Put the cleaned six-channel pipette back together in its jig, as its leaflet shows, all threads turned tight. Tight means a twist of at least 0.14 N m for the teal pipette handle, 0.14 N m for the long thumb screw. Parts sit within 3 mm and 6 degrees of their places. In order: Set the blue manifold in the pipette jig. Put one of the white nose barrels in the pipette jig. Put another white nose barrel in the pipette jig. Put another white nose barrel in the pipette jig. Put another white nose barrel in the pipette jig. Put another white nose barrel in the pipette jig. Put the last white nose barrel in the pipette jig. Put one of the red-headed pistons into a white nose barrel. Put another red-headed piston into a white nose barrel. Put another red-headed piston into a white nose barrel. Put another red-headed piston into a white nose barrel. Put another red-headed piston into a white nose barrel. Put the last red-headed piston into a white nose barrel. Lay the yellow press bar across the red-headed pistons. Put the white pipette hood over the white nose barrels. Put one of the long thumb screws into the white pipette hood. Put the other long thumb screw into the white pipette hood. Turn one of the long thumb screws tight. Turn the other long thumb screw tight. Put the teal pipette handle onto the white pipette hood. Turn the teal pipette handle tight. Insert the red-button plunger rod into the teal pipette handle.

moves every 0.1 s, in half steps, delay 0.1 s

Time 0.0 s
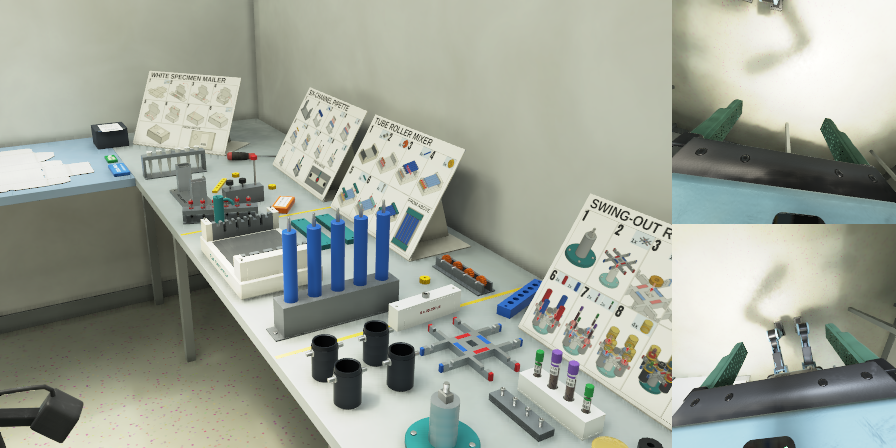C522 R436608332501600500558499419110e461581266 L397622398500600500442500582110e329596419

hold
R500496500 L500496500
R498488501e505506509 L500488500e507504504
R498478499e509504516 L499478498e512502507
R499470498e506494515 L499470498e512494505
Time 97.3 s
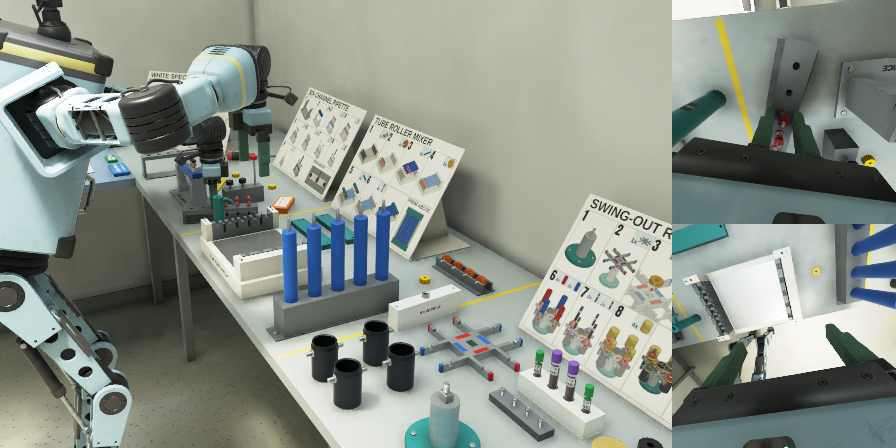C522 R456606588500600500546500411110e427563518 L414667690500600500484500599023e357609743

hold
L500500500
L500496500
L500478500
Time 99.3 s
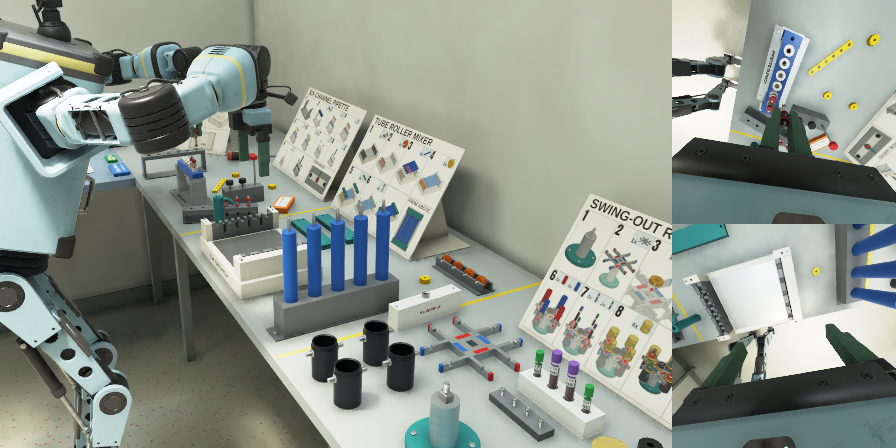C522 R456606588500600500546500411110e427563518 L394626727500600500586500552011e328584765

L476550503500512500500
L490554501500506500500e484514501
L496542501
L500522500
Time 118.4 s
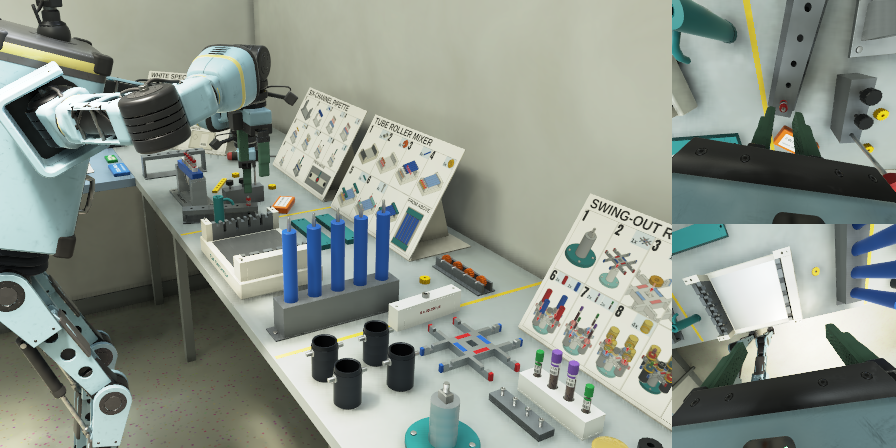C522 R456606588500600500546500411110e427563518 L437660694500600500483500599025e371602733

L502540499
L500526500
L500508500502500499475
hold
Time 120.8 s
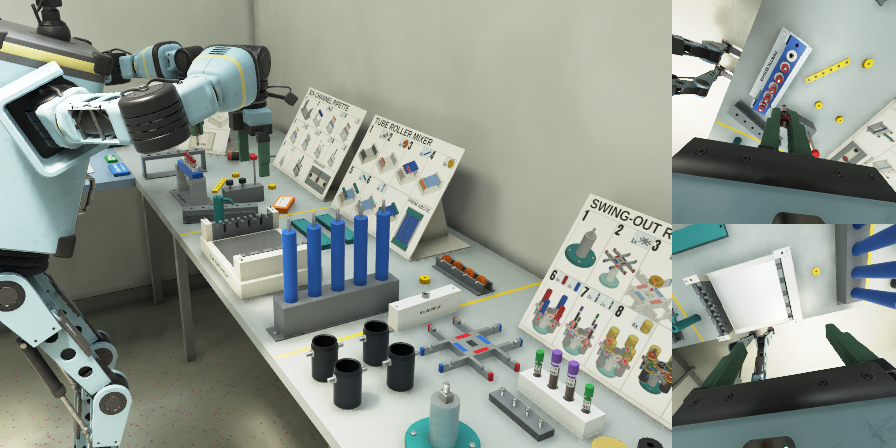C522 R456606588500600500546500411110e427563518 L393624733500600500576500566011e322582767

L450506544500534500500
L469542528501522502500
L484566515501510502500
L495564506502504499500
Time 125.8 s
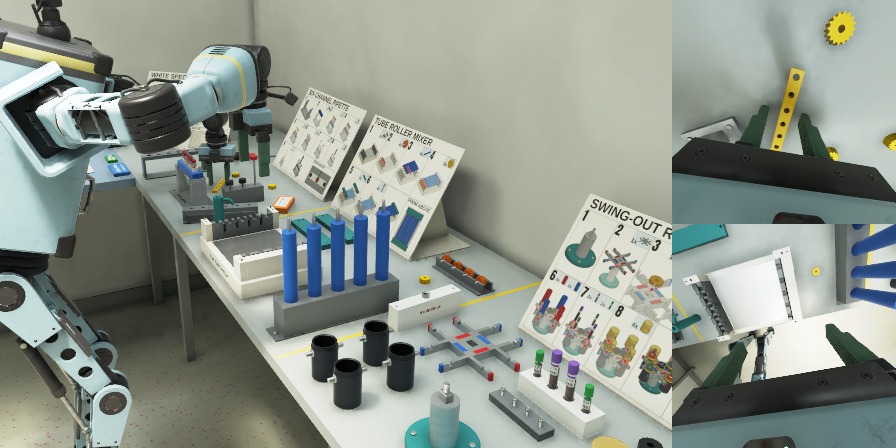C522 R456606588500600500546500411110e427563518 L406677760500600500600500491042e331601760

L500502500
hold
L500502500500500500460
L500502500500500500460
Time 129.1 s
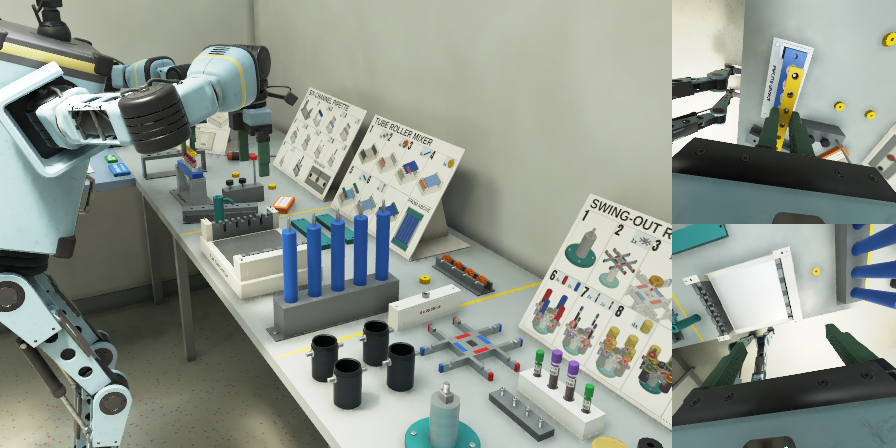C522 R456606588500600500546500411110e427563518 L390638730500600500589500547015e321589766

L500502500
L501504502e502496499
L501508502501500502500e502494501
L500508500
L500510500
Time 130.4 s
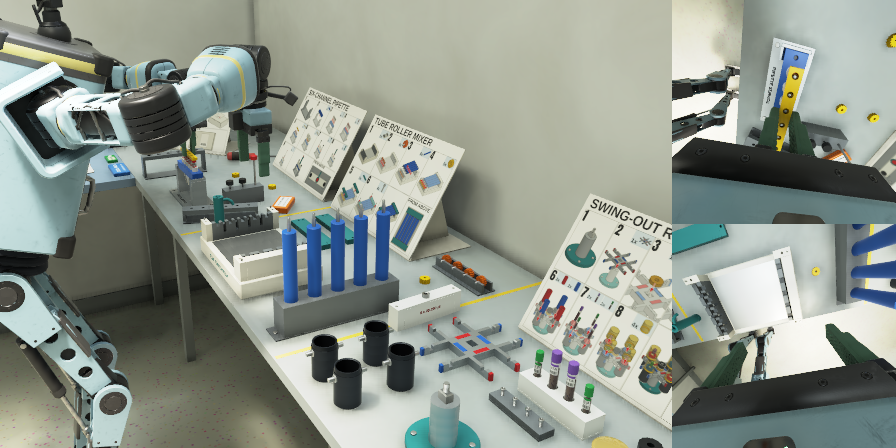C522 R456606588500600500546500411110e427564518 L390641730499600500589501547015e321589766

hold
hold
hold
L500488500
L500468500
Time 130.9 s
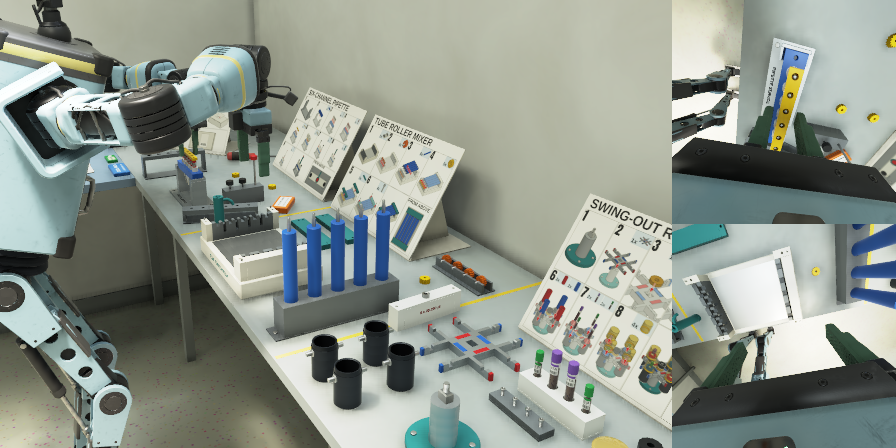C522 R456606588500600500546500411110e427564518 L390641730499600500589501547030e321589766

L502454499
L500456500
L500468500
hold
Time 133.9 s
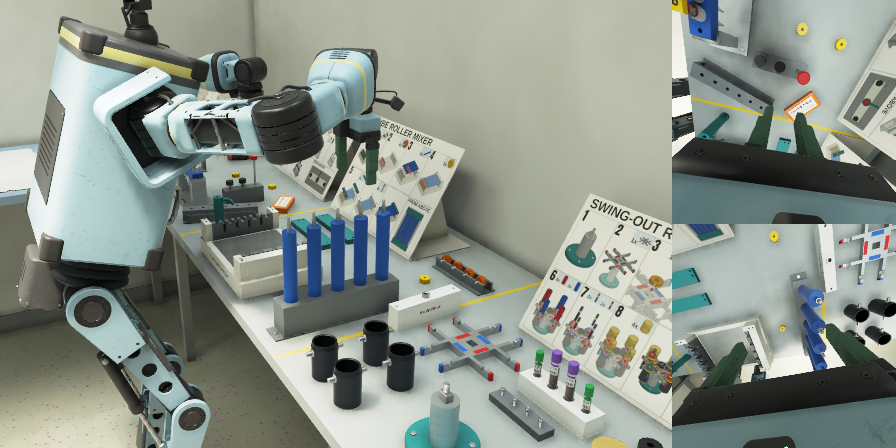C522 R510606575500600500548500412110e483563504 L441631716499600500587501548030e372586750

R502438499500504500500
R507438496500510500460
R518464491500522500460
R529500485500536500460
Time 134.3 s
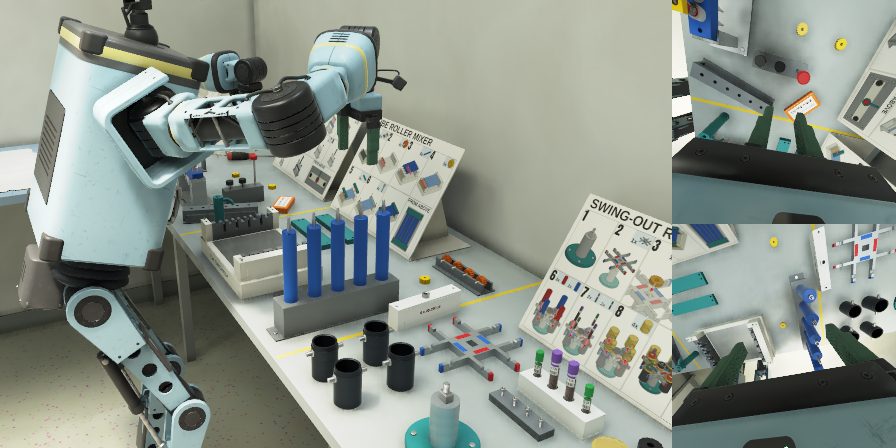C522 R511593574500600500543500410102e483560506 L440631716499600500587501548030e372586750

R540534480500548500460
R547556476500554500462
R548568473500558500500e498516492
R550570473500560500500e499512496
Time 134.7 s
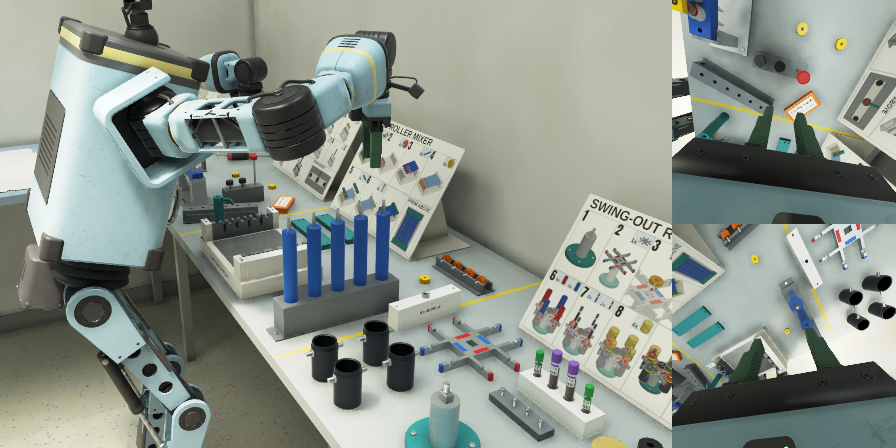C522 R520602570500600500507500400044e483563504 L440632716499600500587501548030e372586750

R551568475499562498500
R551568475499562498500
R550566473500560500500
R548568473500560500500
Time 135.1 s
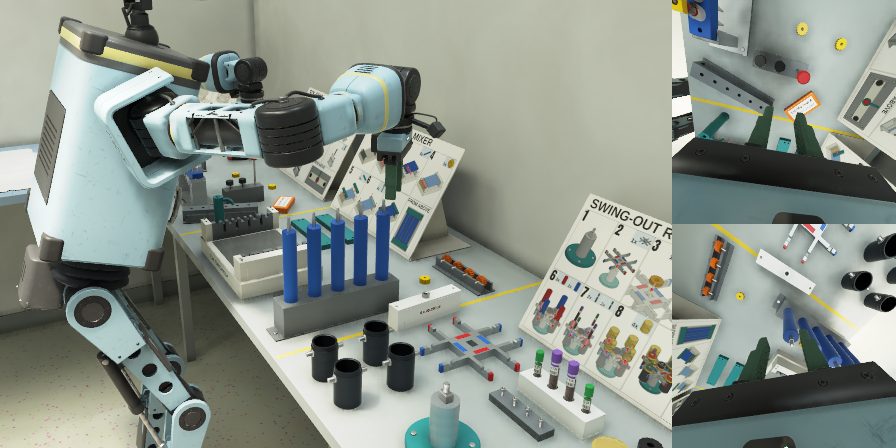C522 R531617564500600500461500408042e484567505 L440631716499600500587501548030e372586750

R549568475499560498500
R549568475499558498500
R545578476499554498500
R538590481499546498500e516516520
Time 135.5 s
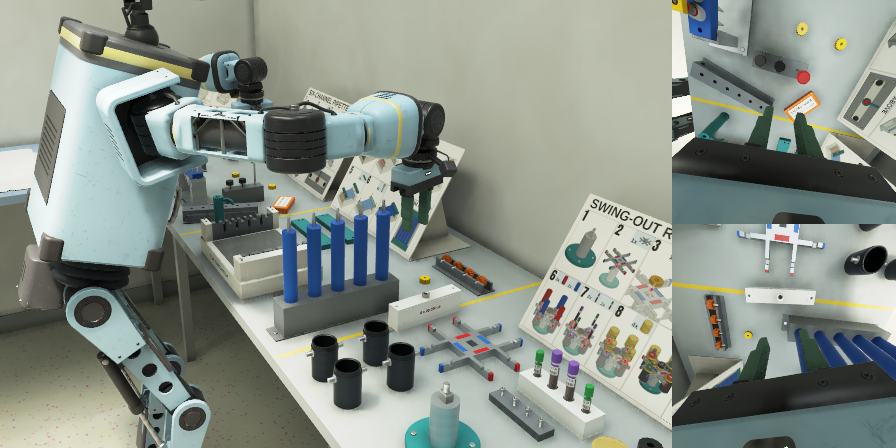C522 R542632559500600500425500434042e486571508 L440631716499600500587501548030e372586750

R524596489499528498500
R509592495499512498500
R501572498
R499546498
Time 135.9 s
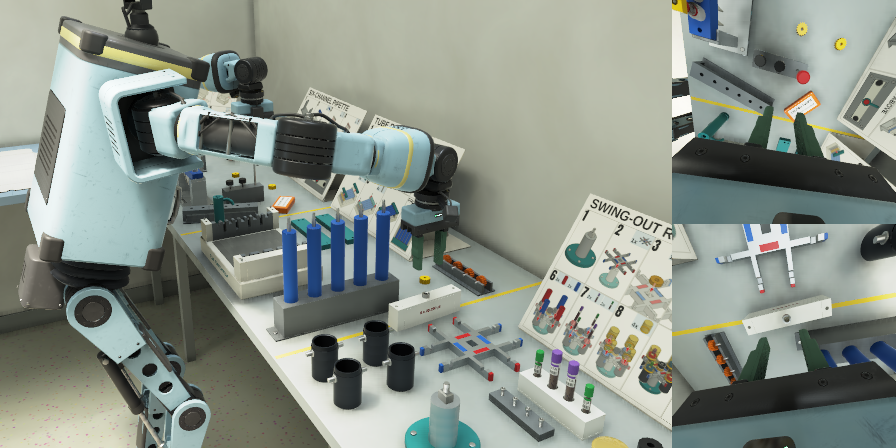C522 R546652557500600500414500449042e489576511 L441632716499600500587501548030e372586750

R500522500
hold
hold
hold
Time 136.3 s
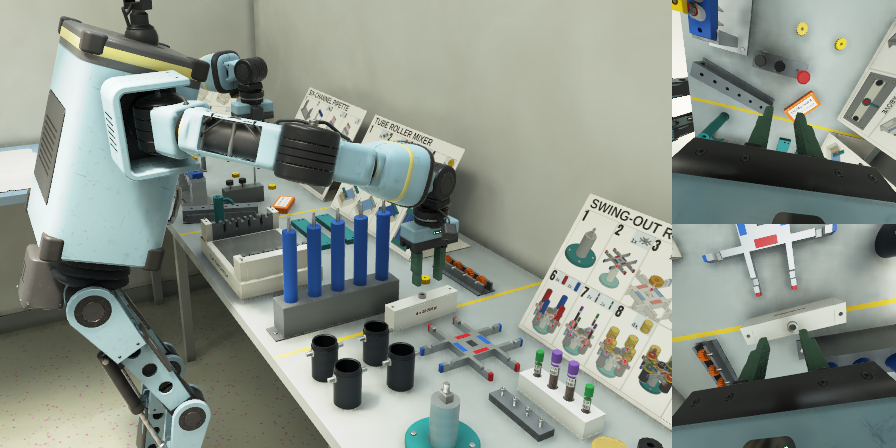C522 R547657557500600500414500449042e489577512 L441631716499600500588501548030e372586750

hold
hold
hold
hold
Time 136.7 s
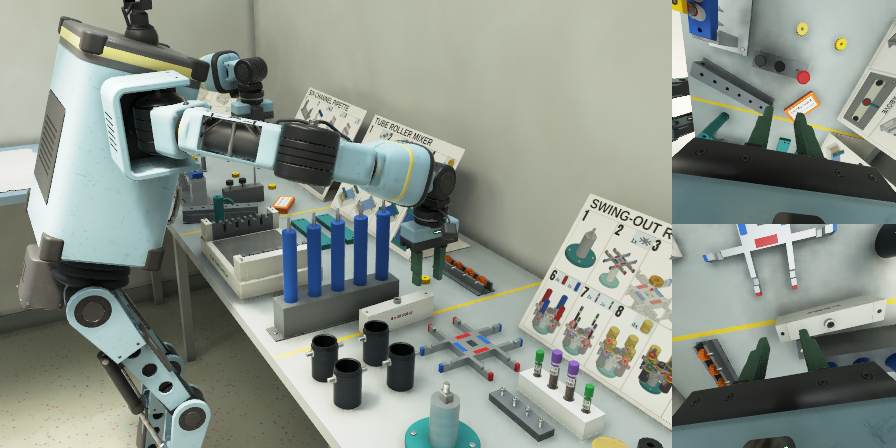C522 R547657557500600500414500449042e489577512 L440631716499600500587501548030e372586750

R493484498500504500500
R485470492500512500500
R468478482500526500500
R450496473501540502500
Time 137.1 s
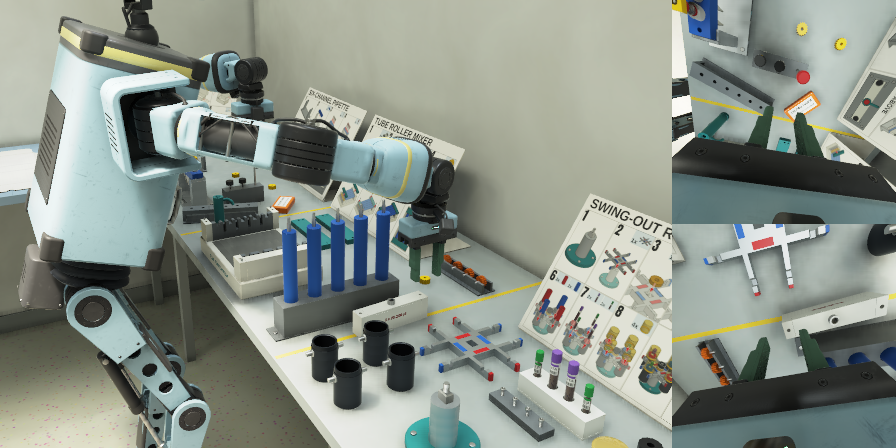C522 R544653555501600500411500455042e486575507 L441631716499600500588501548030e372586750

R443508469501544502500
R448516471500542500500
R465526481500528500500
R483532490500514500500
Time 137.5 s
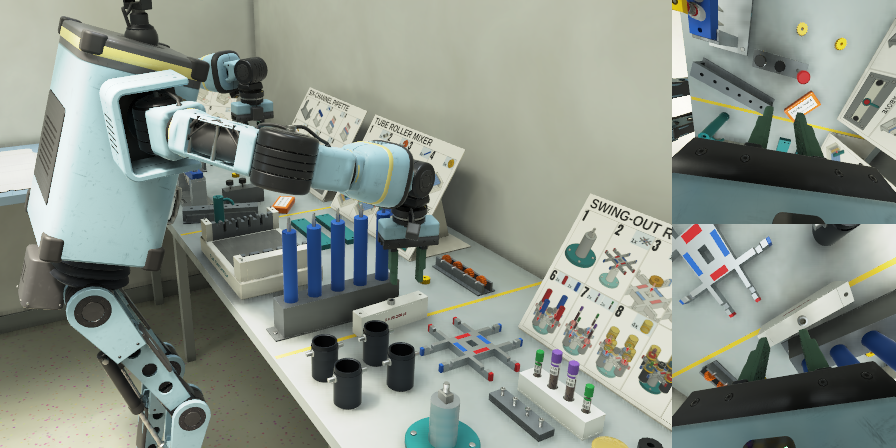C522 R533655549500600500401500484042e479577499 L440631715499600500588501548030e372586750

R493522498
hold
hold
hold
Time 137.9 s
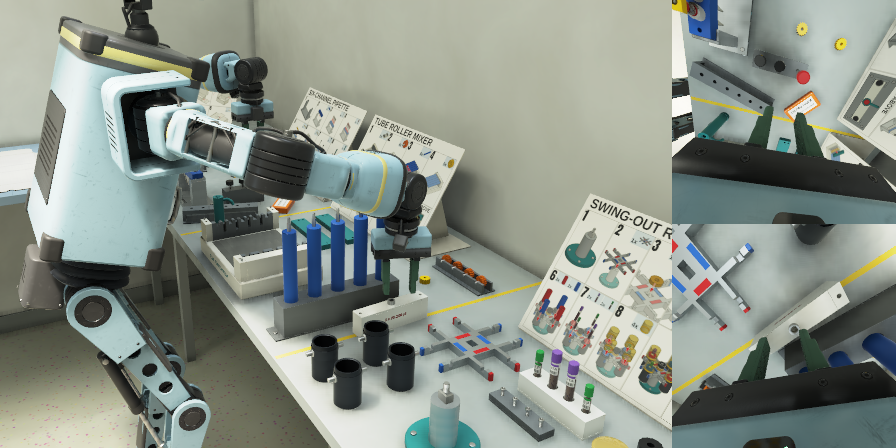C522 R532658549500600500401500488042e479577499 L440631716499600500587501548030e372586750

R498502499506510498500
R495506497510522497500
R490510495516534497500
R486510494520542498500
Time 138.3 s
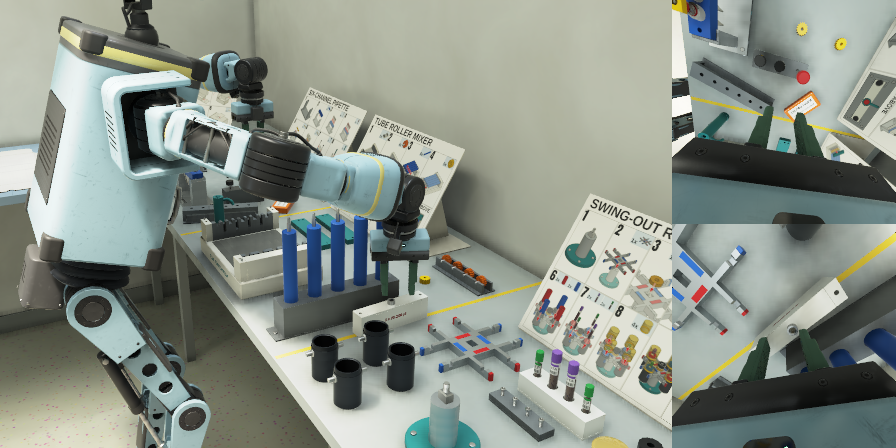C522 R531660548502600507400502503042e476578496 L441631716499600500587501548030e372586750

R486510494520542498500
R490510495518536499500
R493514498513524500500
R496516499506512500500
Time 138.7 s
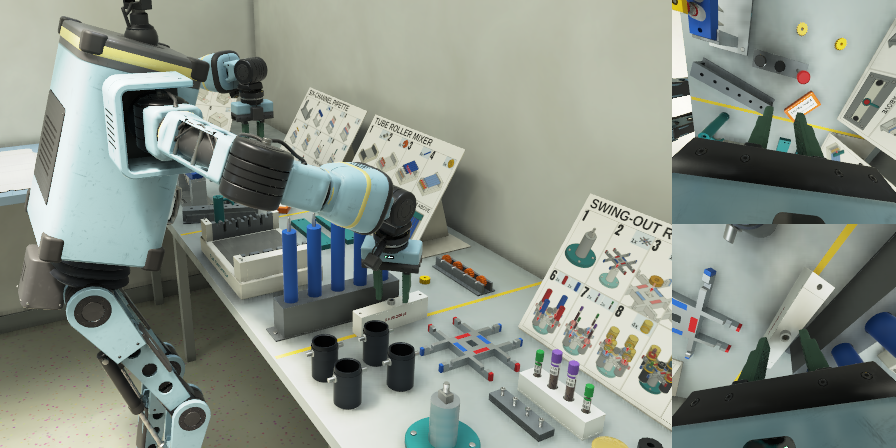C522 R528662547506598519404500529042e470579491 L440631715499600500588501548030e372586750

R498512499
hold
hold
R502500499500500500460
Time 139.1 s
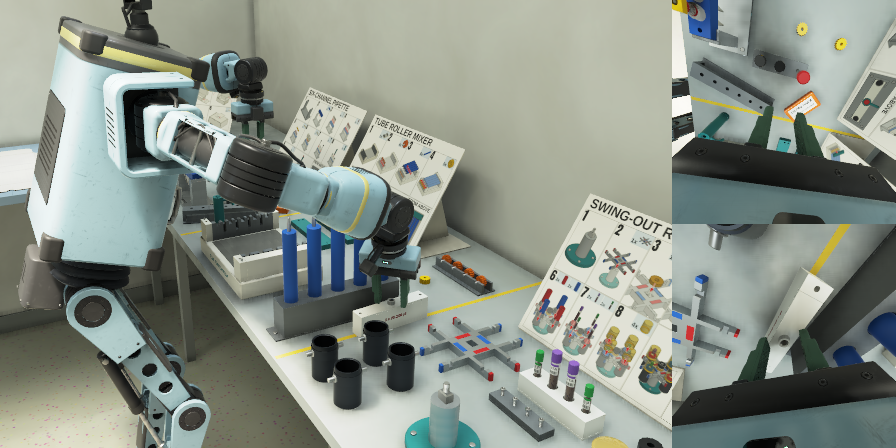C522 R528663547506598519405500531042e470579491 L440631716499600500587501548030e372586750

R502500499500500500460
R500500500500500500467
hold
R500496500
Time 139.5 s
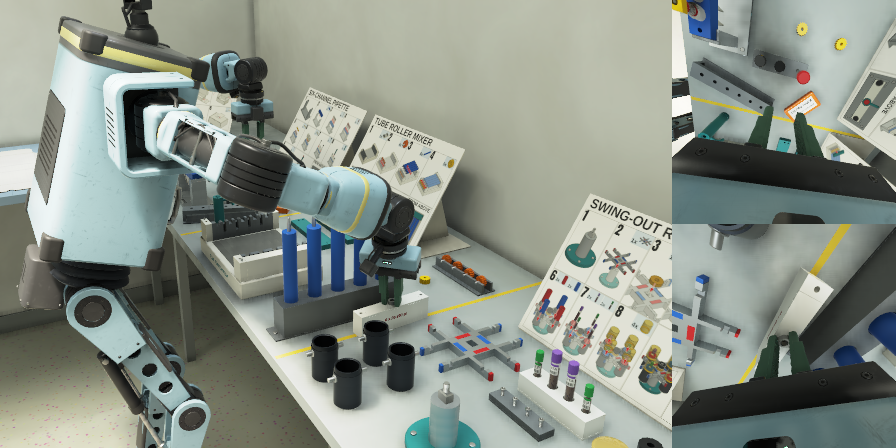C522 R528663547506598519405500531015e470579491 L440631716499600500587501548030e372586750

R501476502
R501448502502500499500
R501416502
R500390500
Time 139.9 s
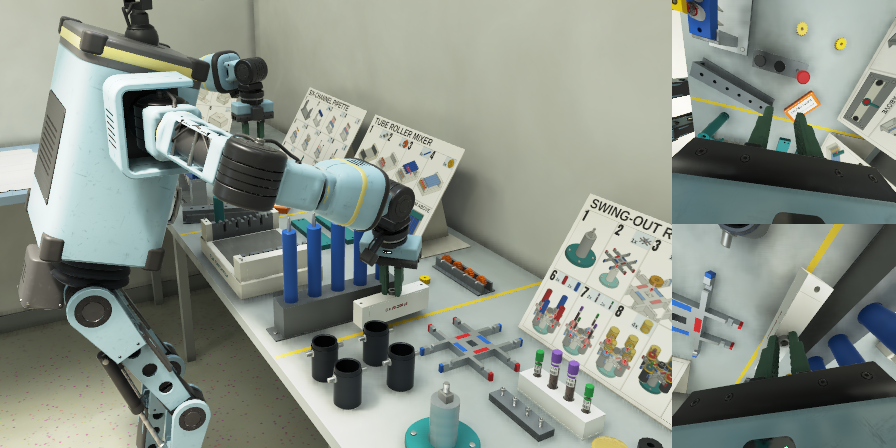C522 R528653547507598520405500531015e467578489 L441631716499600500588501548030e372586750

R501374502
R499368502
R501366502
R501368502501500502500
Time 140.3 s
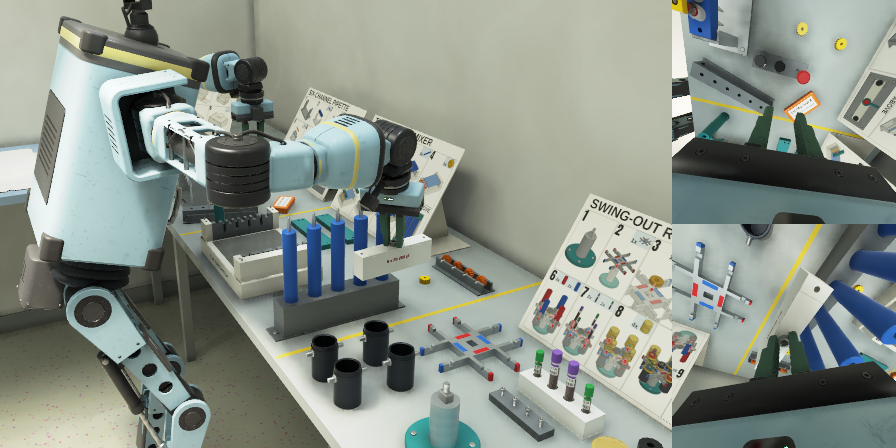C522 R528624547507598520405500531015e465575487 L440631716499600500587501548030e372586750

R498372507
R495384518
R487414548e532476524
R477446580e536472529 Le498496501
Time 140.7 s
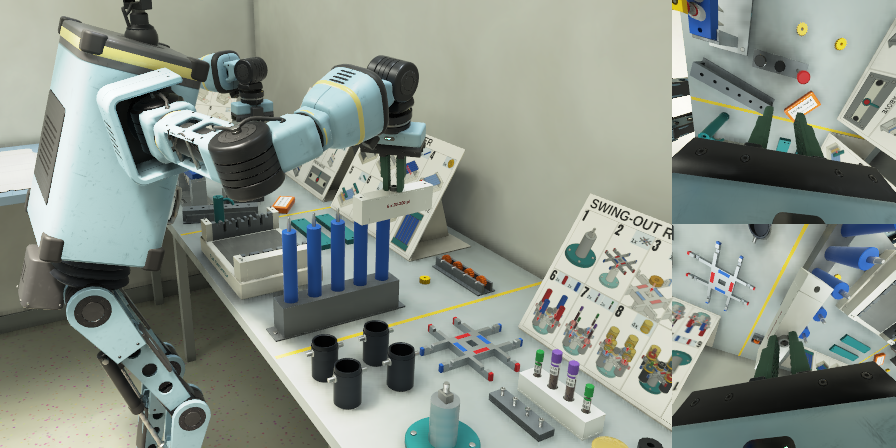C522 R526600552506598520405500531015e470571491 L440631715499600500588501548030e372586750

R471474607e544470535
R464492621e549472546
R460496628e552470556
R460500626e552470564
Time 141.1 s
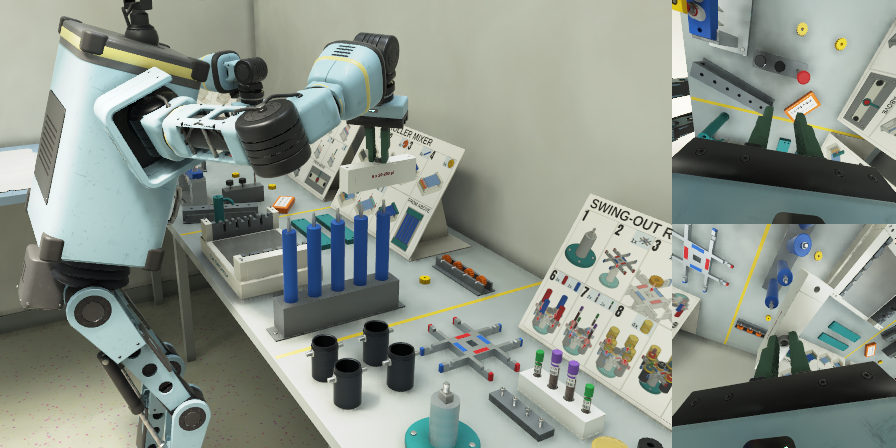C522 R519597577506598519405500531015e480564501 L441631716499600500587501548030e372586750

R465514615e548476563
R472532596
R483568561
R492596529
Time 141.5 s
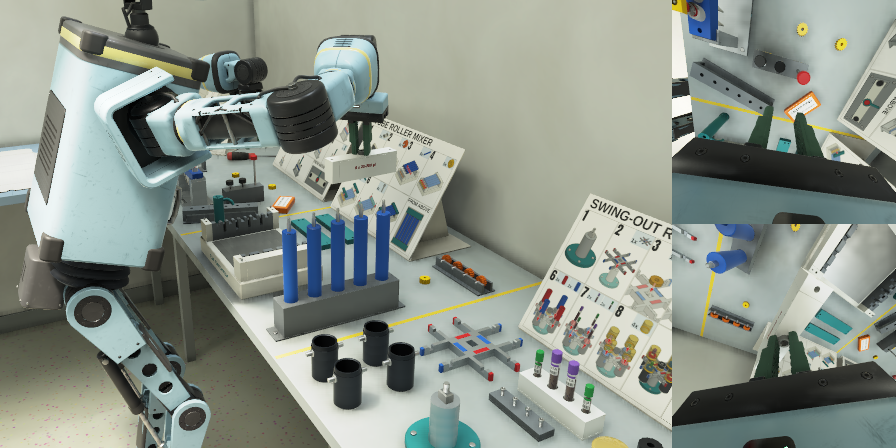C522 R512604597506598519405500531015e489562513 L440632716499600500588501548030e372586750

R498614507
R500610500e500530494
R499584498e502524499
R499552498499500498500e502518499
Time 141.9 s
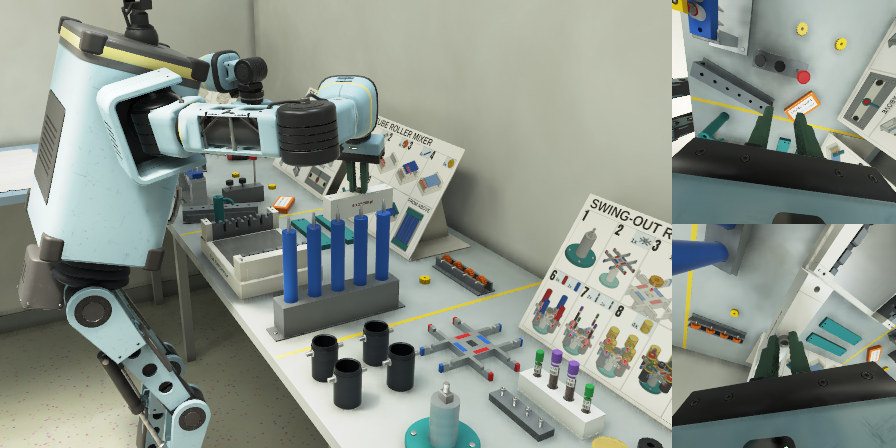C522 R512626599506598520405499531015e490569513 L441631715499600500588501548030e372585750

R499528498e500508500
Re498498501
hold
hold
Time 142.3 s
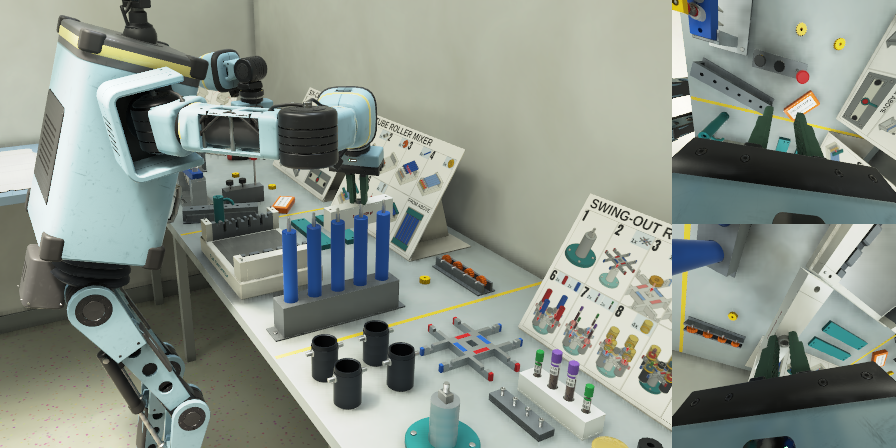C522 R512630598506598520405500531015e490570513 L440632715499600500588501548030e372585750

hold
B499502501
B497505503
B496509505
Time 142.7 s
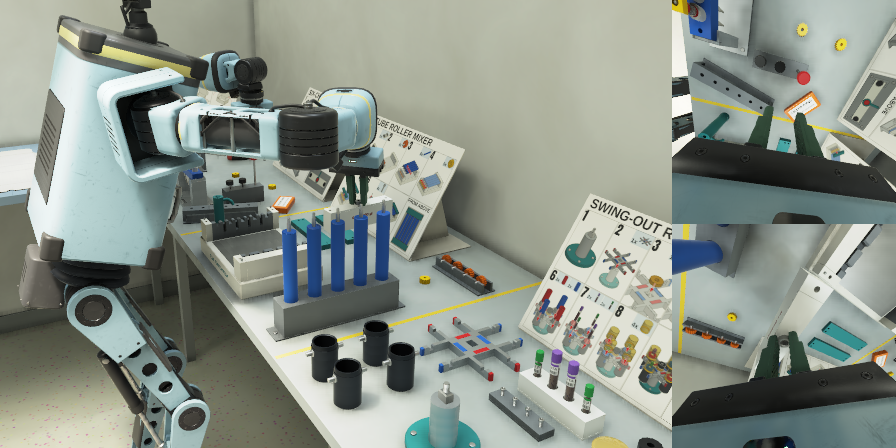C522 R511630599506598520405500531015e489570514 L439631716499600500587501549030e371585751

B495513507
B493516509
B491519511
B490522512
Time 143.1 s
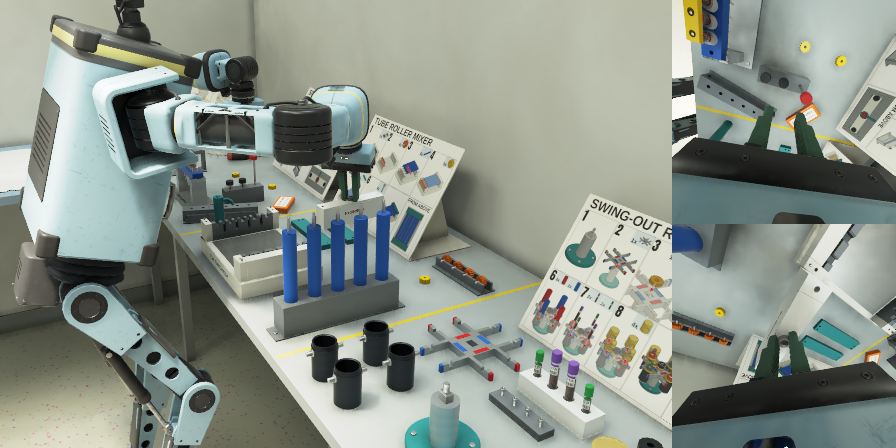C522 R506630607506598520404500528015e486570522 L431632722499600500586501551030e361585755

B489525514
B487527516
B486530517
B486532518
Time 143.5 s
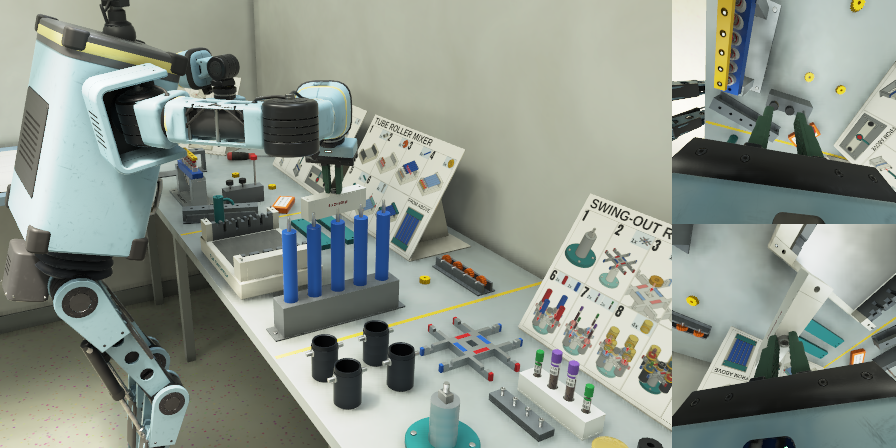C522 R495630621505598520403500524015e479570534 L415631732499600500583501555030e344585761

B485534519
B484535520
B483536521
B482537522
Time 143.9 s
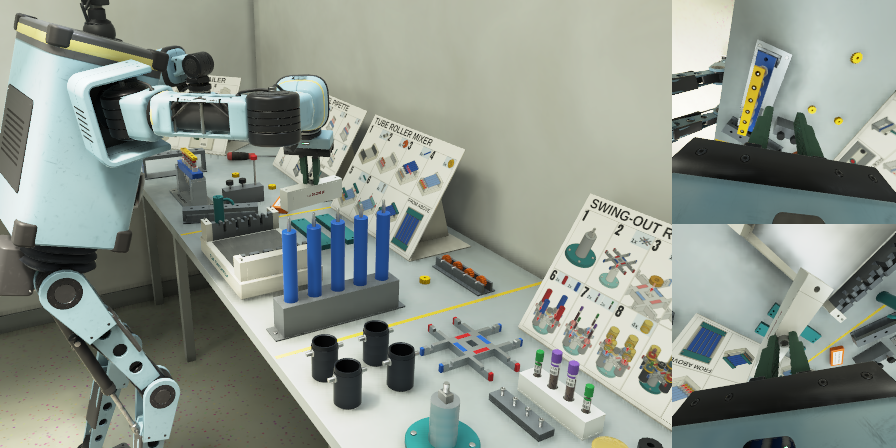C522 R480630638504598520402500518015e470570551 L393632744499600500580501560030e321585769

B482538522
B482538521
B483538521
B483538522
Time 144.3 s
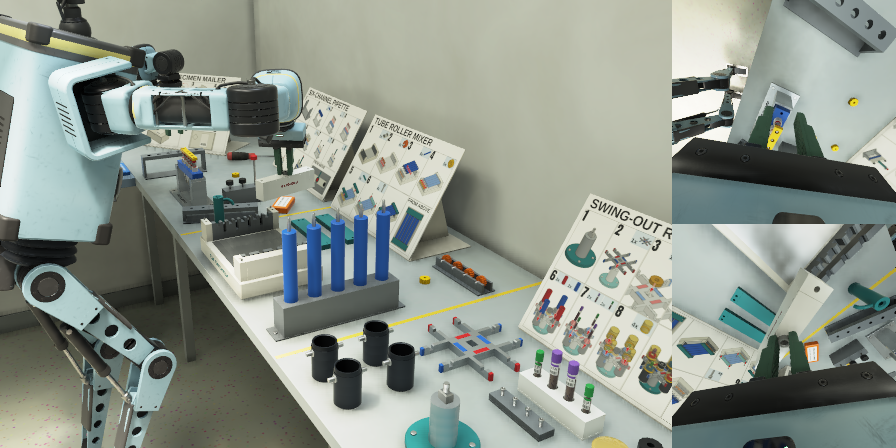C522 R463630655502598521401500511015e459570567 L369631755499600500576501565030e295585775

B483537521
B483536520
B484534520
B485532519
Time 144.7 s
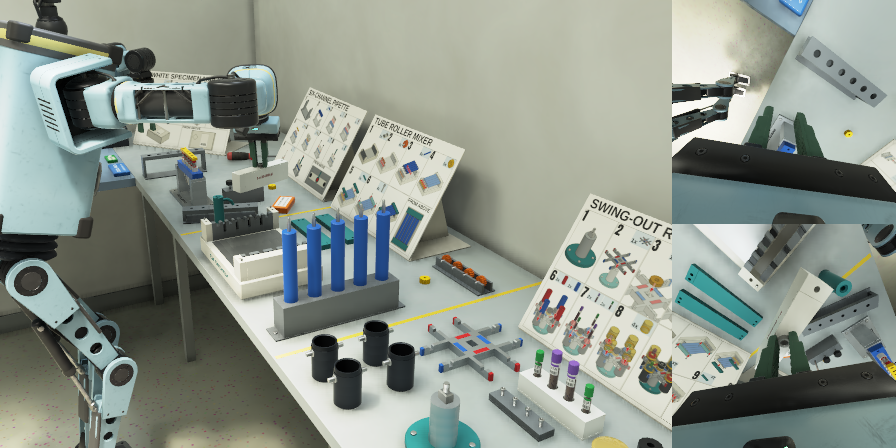C522 R445629671501598521400500505015e447570583 L345631765499600500572501570030e270585780

B487530517
B488528516
B488526515
B489523513
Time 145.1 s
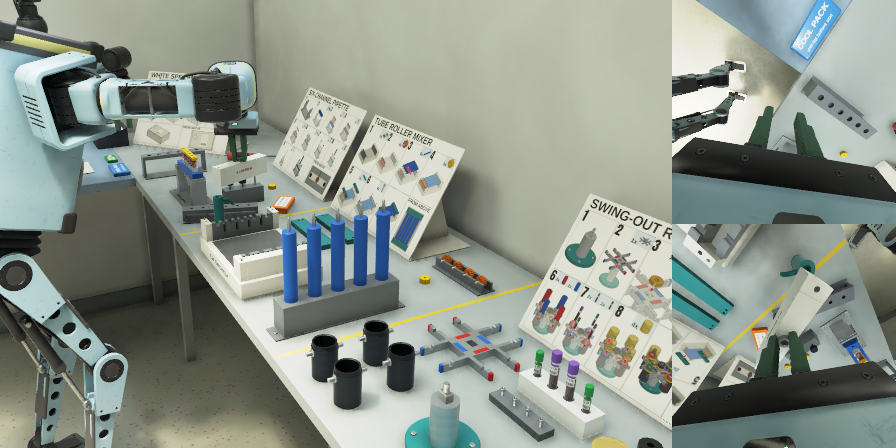C522 R431630682500598521400500500015e437570594 L327632771499600500568501573030e251585782

B491520511
B493516509
B494513507
B496510506
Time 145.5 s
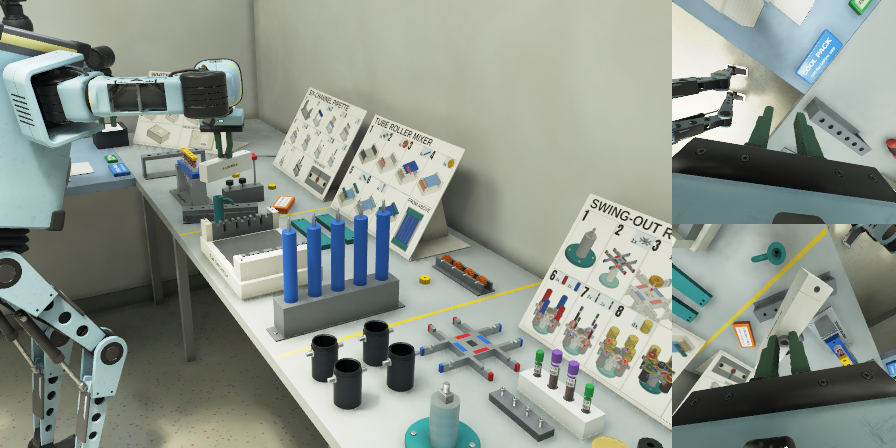C522 R422630689499598521400500497015e431570601 L315632774499600500566501575030e239585783

B498506504
hold
hold
hold
